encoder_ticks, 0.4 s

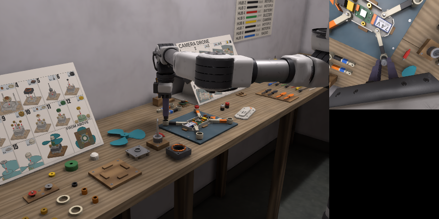R joints -66 94 93 99 87 86 108, 740 153 65, 0 0 -100, -64 77 0, 17. Torso joints 607. Base. Camera -33 947 504, 65 -67 -36, -71 -70 0
1293,3115,3106,3170,3033,3030,3276,17,607,0,0,2048

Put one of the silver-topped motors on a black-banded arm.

1295,3109,3113,3168,3039,3024,3283,12,607,0,0,2048
